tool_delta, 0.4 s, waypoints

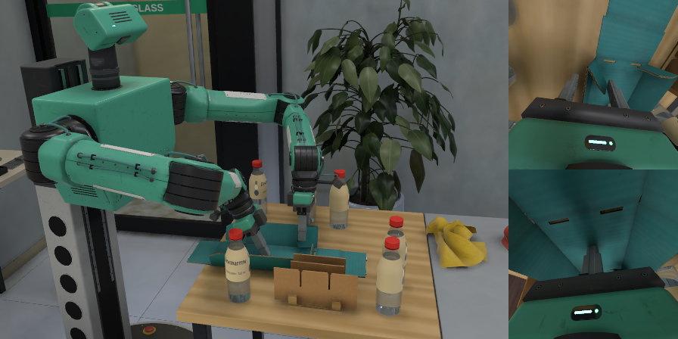R 2 696 1215, 42 90 -12, 24 2 97, 0. L 111 670 1266, -4 98 -19, -21 -20 -96, 56. Base. Camera 1493, -1 35 94, 100 4 0

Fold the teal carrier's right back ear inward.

R505502510498502501500 L501500501500500500462 B500500500
